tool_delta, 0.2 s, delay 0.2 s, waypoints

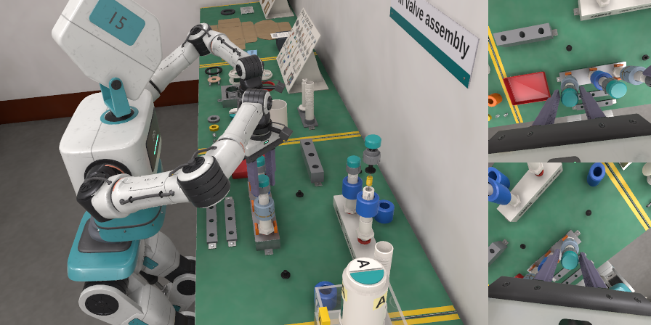R -14 784 1004, 0 100 0, -73 0 -69, 50. L -29 783 1214, 0 100 0, 5 0 -100, 50. Base. Camera 994, -5 57 82, 100 8 0

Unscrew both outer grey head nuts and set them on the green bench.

R500500500500500599500 L500500500501500599500 B500500500
